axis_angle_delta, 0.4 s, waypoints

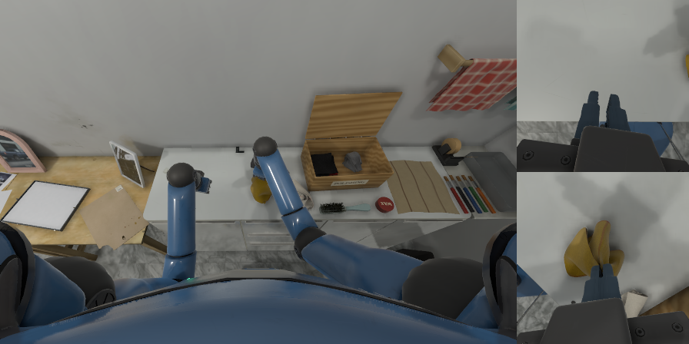R 527 -15 116, 13 2 -99, 93 -35 11, 3. L 456 218 140, 31 0 -95, -17 -98 -6, 14. Base. Head 0 58. Camera 99 0 832, 53 0 -85, 0 -100 0

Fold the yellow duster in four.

right position: 2.4 0.1 -2.2; rotation: -0.07 1.00 -0.01 1.4; gripper: 0.3
left position: 0.0 0.0 0.0
base: 0.0 0.0 0.0
